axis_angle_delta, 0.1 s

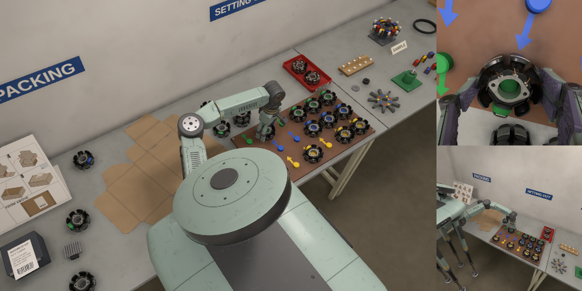R 533 -494 33, 0 0 -100, -29 96 0, 81. Base. Camera -119 190 1225, 48 -31 -82, -55 -83 0

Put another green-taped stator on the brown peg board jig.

rotation: -0.73 -0.64 -0.24 0.1; gripper: 9.3
base: 0.0 0.0 0.0
